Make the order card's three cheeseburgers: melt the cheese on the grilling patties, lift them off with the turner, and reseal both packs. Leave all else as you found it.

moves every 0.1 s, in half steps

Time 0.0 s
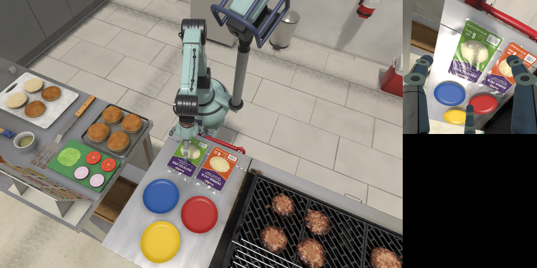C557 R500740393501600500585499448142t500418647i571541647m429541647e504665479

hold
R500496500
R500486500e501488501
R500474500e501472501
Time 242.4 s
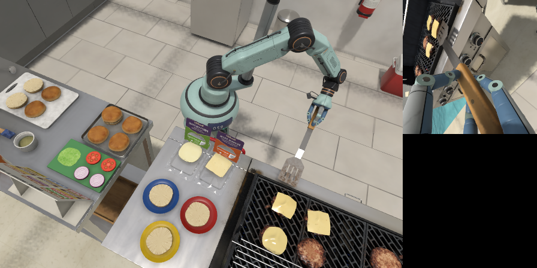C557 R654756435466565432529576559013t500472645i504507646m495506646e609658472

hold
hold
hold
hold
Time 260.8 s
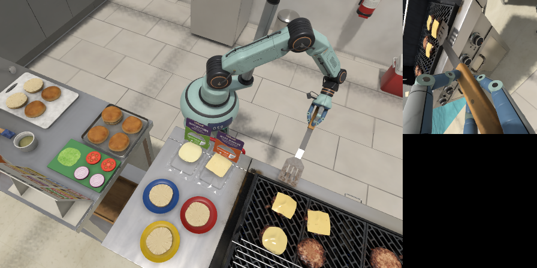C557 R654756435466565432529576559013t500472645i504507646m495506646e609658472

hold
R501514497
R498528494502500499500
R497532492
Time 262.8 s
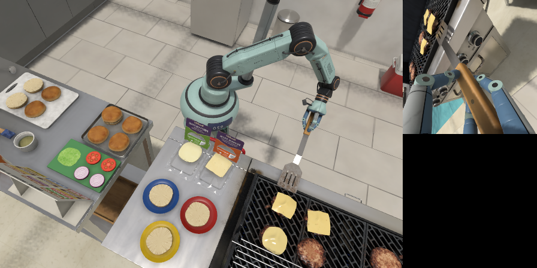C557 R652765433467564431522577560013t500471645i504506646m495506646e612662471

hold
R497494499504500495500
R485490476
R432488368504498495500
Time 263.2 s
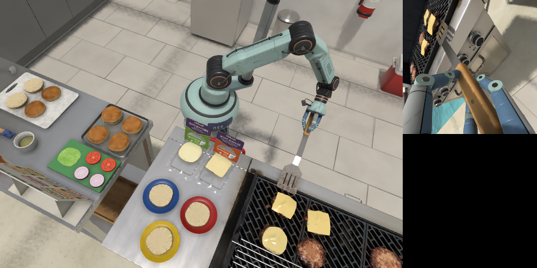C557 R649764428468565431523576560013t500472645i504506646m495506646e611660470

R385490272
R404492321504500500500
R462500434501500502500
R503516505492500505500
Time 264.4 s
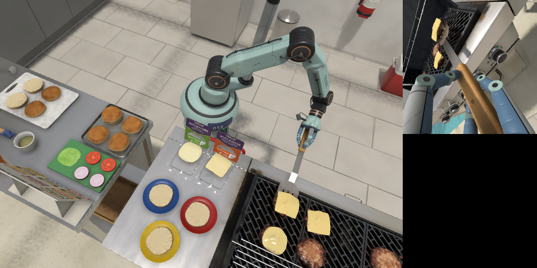C557 R638762406465553423518585550013t500472645i504507646m495506646e608658459

R500500500494500502500
hold
R499498503495500503500
hold
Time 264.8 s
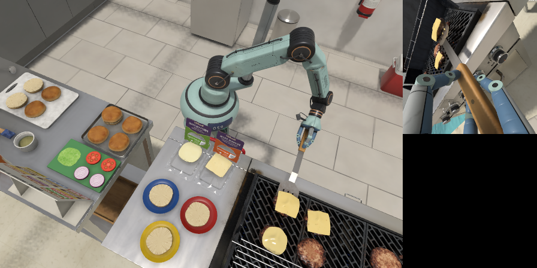C557 R638762406464552422518585549013t500472645i504507646m495506646e608659459

R500498500495500503500
hold
hold
hold
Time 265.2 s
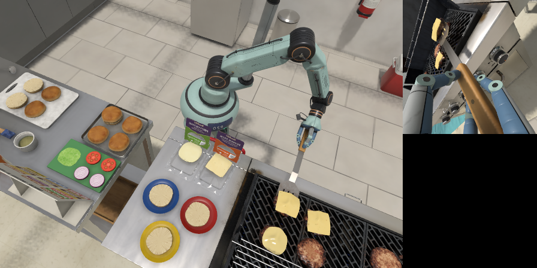C557 R638762406464551422517586549013t500472645i504507646m495506646e608659459

R496486491497508502500
R490472478496518500500
R482466469496526500500
R474464467497530502500
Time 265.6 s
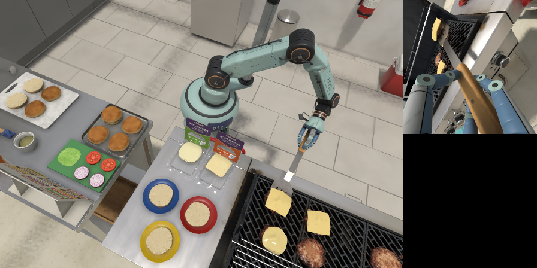C557 R635756401453552428525586546013t500472645i504507646m495506646e607658456

R466470472497530502500
R460478475497528502500
R455486479497526502500
R447490477497526502500
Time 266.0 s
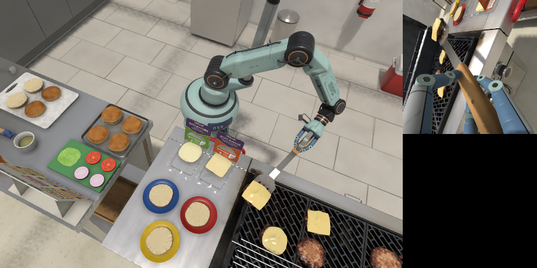C557 R627752396441552438533585540013t500472645i504507646m495506646e604657450

R438494466497524502500
R429496453497520502500
R419498448498514504500
R408500445498508504500
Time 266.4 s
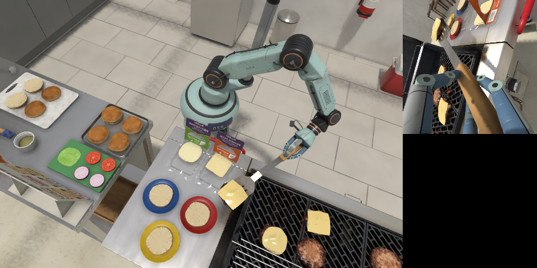C557 R609752386432552448539585535013t500472645i504507646m495506646e598655442

R408504442497504502500
R411506436496504505500
R415504434496504505500t500514496i460480457m542477451
R415504431498504504500
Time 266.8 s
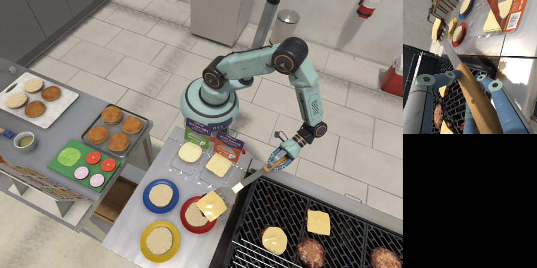C557 R589753371431552450540586533013t500472645i504507647m495506646e590652433

R413504432498504504500
R413506432498504504500
R413506432498504504500
R413504432497504502500
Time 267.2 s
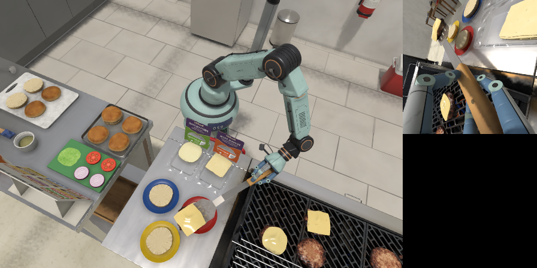C557 R571755356429552453541585532013t500472645i504507647m495506646e580651424

R413504432497504502500
R415504431498504504500
R421504437498504504500
R430504443498504504500
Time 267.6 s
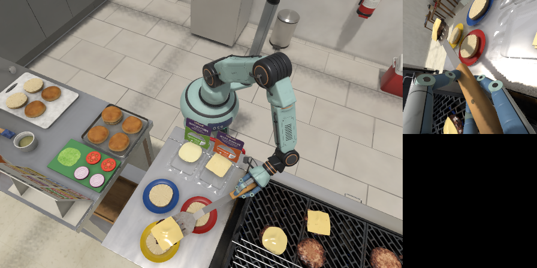C557 R552756342427552456543585530013t500472645i504507647m495506646e571653416

R449502457
R468500473
R486498485496500505500
hold
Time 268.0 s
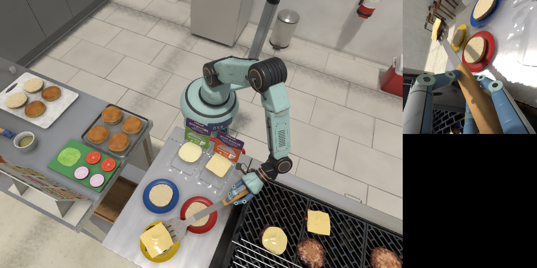C557 R546757337427552456543585530013t500472645i504507647m495506646e567654412

R500498500
hold
hold
hold
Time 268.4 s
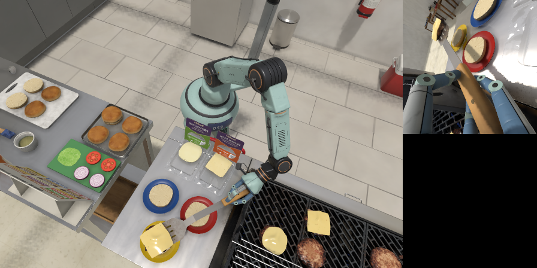C557 R546756337427552456543586530013t500472645i504507647m495506646e567655411

R504486502506502494500
R507474503511502484500
R504468502512504478500
R498464501514504474500
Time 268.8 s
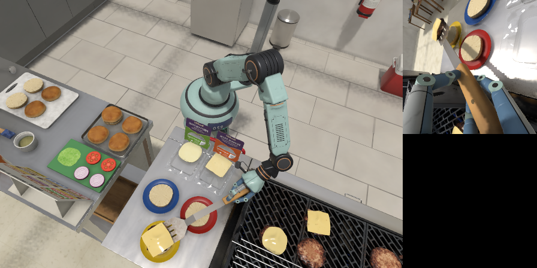C557 R547752337435566463555575536013t500472645i504507647m495506646e563649415

R492450495515502471500
R482436490513502472500
R470420486513502472500i460479457
R463414483514500474500
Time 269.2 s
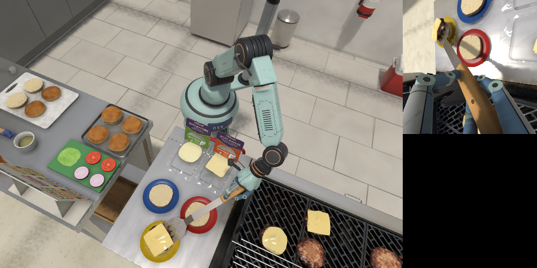C557 R543738335452583472572555543013t500472645i504507647m495506646e553640422

R465422482512500478500
R471442485509500485500
R483470492
R499488498500500500500
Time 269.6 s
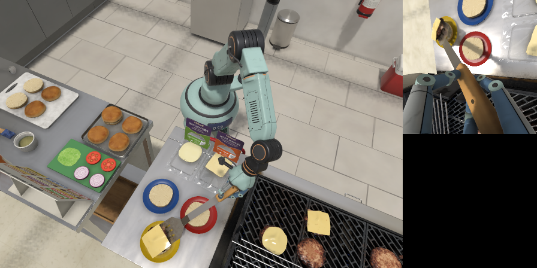C557 R538728333462590478577544546013t500472645i504507647m495506646e546637425

R525500513498500504500
R547502525
R561504532t500515496
R567506533498500504500
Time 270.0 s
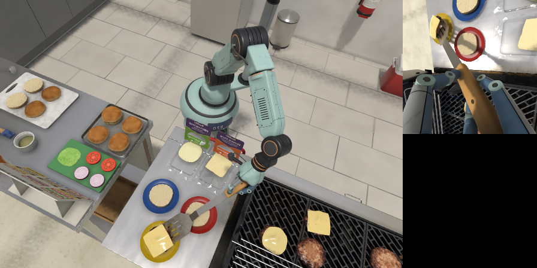C557 R548729338461589477577545546013t500472645i504507647m495506646e549636428

R567504533498500504500
R568502535497500507500
R572504537494500513500
R574508538490500518500
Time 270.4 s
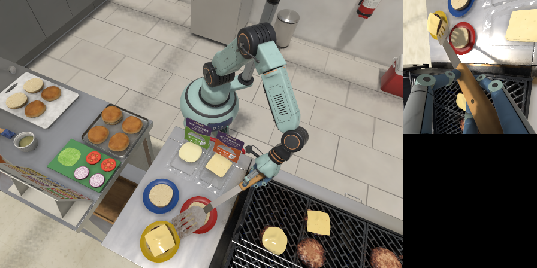C557 R563730346455585474573553544013t500472645i504507647m495506646e555635431

R564510533490500518500
R547506522493500514500
R524502511497500509500
R507500503499500503500
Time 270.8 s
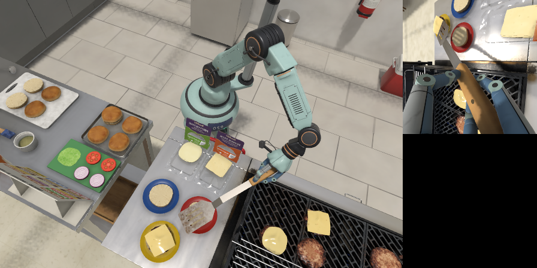C557 R571731350447579470568561541013t500472645i504507647m495506646e562637431

hold
R500498500501500497500
hold
hold
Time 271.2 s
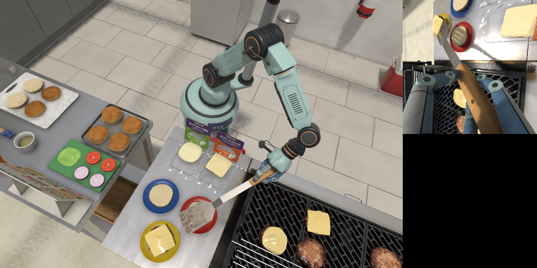C557 R571731350448580470568560541013t500472645i504507647m495506646e562637431

R526500526499498503500
R554500551498494504500
R574498567496494505500
R580500572496494505500
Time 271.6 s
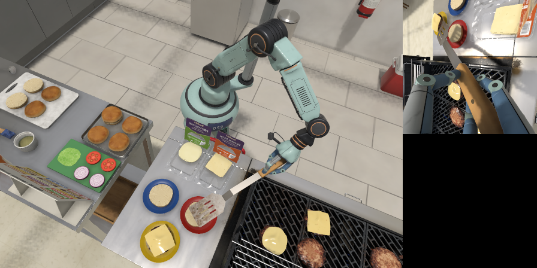C557 R583731361447578466565563542013t500472645i504507647m495506646e565636436

R580502572497492507500
R580500572497492507500
R580500572496494505500
R580502572496494505500
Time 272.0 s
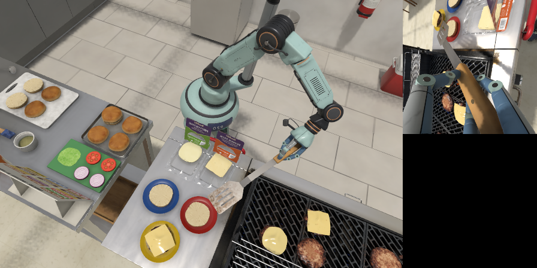C557 R601731377445574461560567544013t500472645i504507647m495506646e573636442

R582504568497492507500
R586508564497490507500
R584512560497486507500
R573514555496482505500
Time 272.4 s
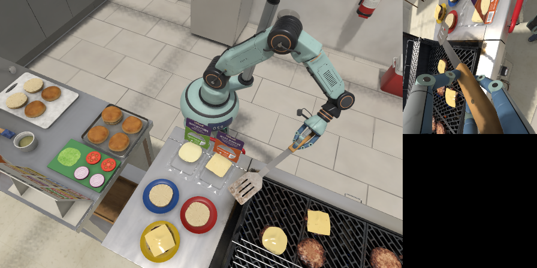C557 R616732389445570455553571546013t500472645i504507647m495506646e584640447

R564518544496478505500
R558524534496474505500
R548534524496472505500
R541540519495472503500
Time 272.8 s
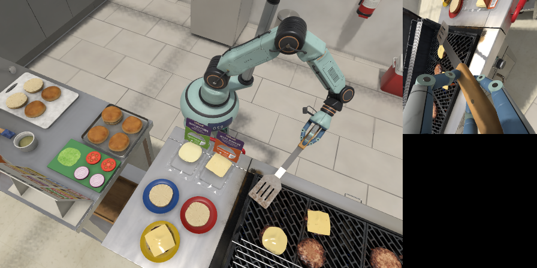C557 R630739397453566442539575553013t500472645i504507647m495506646e591644452

R534550519495472503500
R526556519497472502500
R515566519497472502500
R504568517497474502500
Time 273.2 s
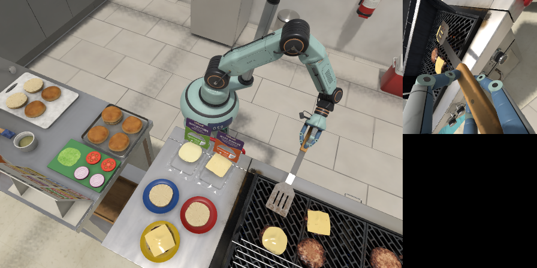C557 R635752400465563431526577558013t500472645i504507647m495506646e597648455

R500562504500484500500
R501552494
R502544492502500499500
R500534496502500499500
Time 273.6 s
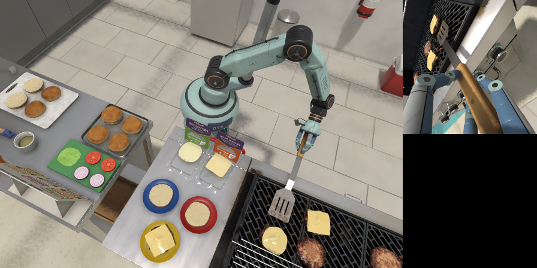C557 R635763399468564430524577559013t500472645i504507647m495506646e602653453

R500518500
hold
hold
hold
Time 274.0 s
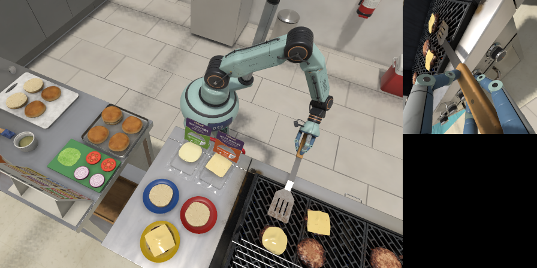C557 R635765400469564430524577559013t500472645i504507647m495506646e603655453

R498500494502500499500
R486500471
R434496364504500500500
R386492271
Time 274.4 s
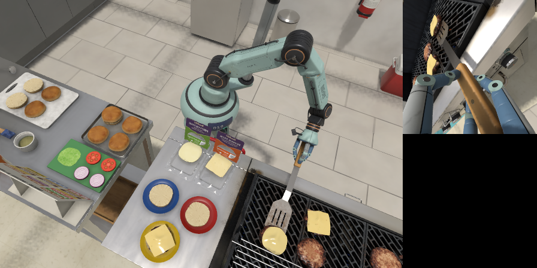C557 R627764381468565430524576560013t500472645i504507646m495506646e600654446

R404494321
R458500432500500500500
R502514503491498504500
R510526520484498508500
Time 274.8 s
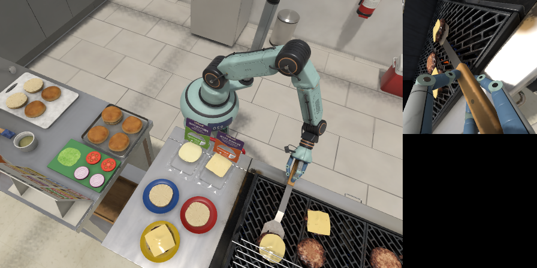C557 R619765365468563429523578558013t500472645i504507647m495506646e594655434

R510512520482500509500
R511488521484500508500
R513474527485500507500
R512472526487500506500
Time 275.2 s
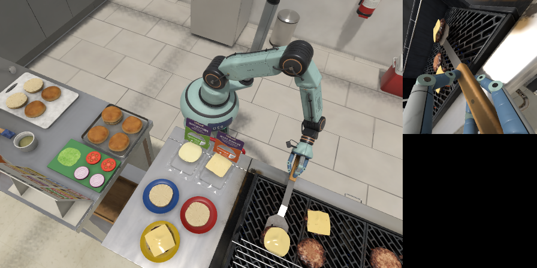C557 R621764371465553422518585550013t500472645i504507647m495506646e599658438

R507480515
hold
hold
R500500500
